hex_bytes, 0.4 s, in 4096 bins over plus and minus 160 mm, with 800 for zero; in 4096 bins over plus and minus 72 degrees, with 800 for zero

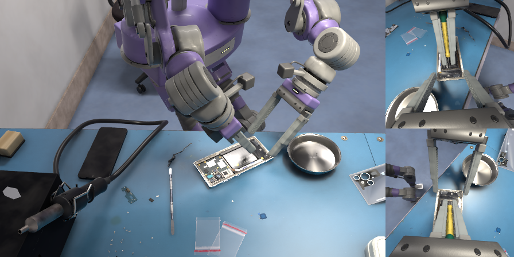R 79 566 517, 44 87 23, 45 1 -89, 11. L 117 573 536, -60 74 -30, -45 0 89, 70. Camera 1365, -5 70 71, 100 7 0

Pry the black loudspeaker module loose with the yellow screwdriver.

800800800800800800FFF800800800800800800215
